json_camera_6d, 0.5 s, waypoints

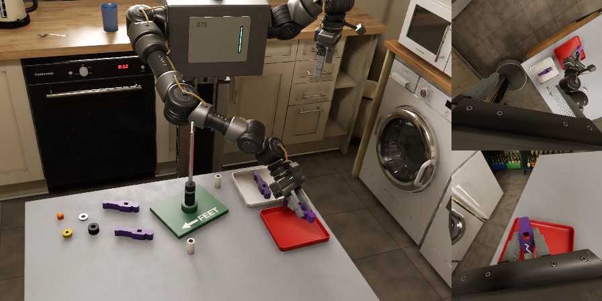R 238 184 1428, 49 87 -4, -71 37 -60, 26. L 307 -265 1468, -7 81 59, -44 50 -74, 110. Camera 1050, 7 -81 -58
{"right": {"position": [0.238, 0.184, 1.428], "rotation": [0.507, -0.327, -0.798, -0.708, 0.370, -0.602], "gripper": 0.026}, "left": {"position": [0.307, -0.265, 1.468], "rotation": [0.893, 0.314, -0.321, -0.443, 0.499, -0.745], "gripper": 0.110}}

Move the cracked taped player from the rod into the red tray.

{"right": {"position": [0.237, 0.190, 1.431], "rotation": [0.503, -0.324, -0.801, -0.714, 0.366, -0.597], "gripper": 0.000}, "left": {"position": [0.307, -0.265, 1.468], "rotation": [0.894, 0.314, -0.321, -0.443, 0.499, -0.745], "gripper": 0.110}}
